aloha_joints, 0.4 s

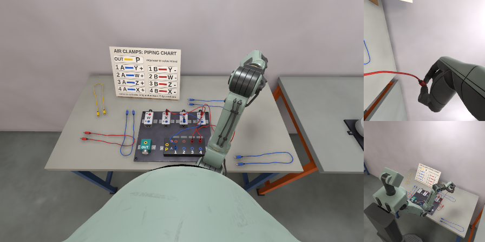R joints 26 27 129 -7 -86 -55, 613 -315 379, 25 -78 -57, 97 18 18, 0, tips 22 42 128, 24 69 131, 8 54 76, -13 52 67. Torso joints 702. Base. Head 0 56. Camera 101 0 811, 56 0 -83, 0 -100 0
[0.446, 0.463, 2.246, -0.126, -1.497, -0.963, 0.00, 0.022, 0.042, 0.128, 0.024, 0.069, 0.131, 0.008, 0.054, 0.076, -0.013, 0.052, 0.067, 0.702, 0.000, 0.000, 0.000, 0.001, 0.977]

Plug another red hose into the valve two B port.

[0.270, 0.612, 2.151, -0.690, -1.533, -0.826, 0.00, 0.023, 0.052, 0.124, 0.026, 0.058, 0.124, 0.008, 0.054, 0.076, -0.013, 0.052, 0.067, 0.702, 0.000, 0.000, 0.000, 0.001, 0.977]
